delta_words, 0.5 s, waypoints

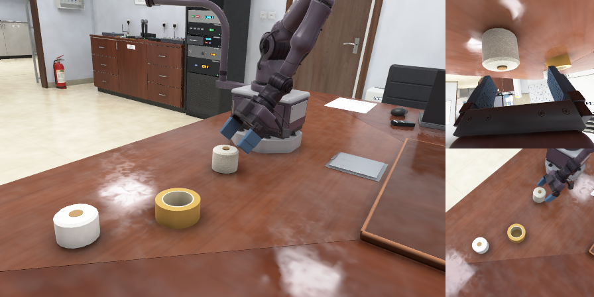R 51 275 781, -58 77 -27, 41 0 -91, 94. Camera 374, 2 36 93, 100 -6 0

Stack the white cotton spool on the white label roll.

R right 8 up 1 away 26 cw 17
